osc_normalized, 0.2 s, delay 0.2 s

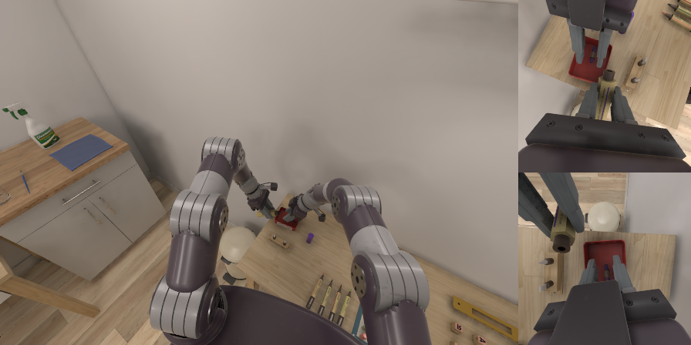R 530 77 45, 2 44 -90, 100 0 2, 31. L 491 150 82, 0 -52 -85, -100 -1 1, 27. Base. Camera 20 29 845, 64 23 -73, 34 -94 0

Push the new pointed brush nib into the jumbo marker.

[-0.184, -0.006, 0.099, -0.176, 0.001, 0.011, 0.33, 0.000, 0.000, 0.000, 0.000, 0.000, 0.000, 1.00, 0.000, 0.000, 0.000]
